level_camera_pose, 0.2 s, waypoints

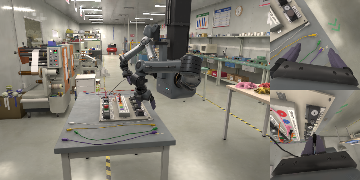R -39 410 1937, 34 71 -62, 86 3 51, 13. L 76 408 1224, 28 87 41, 83 0 -56, 94. Base. Camera 1408, 0 24 97, 100 -1 0
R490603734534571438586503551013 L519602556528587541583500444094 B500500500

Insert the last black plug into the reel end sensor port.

R493610733537563432587500548000
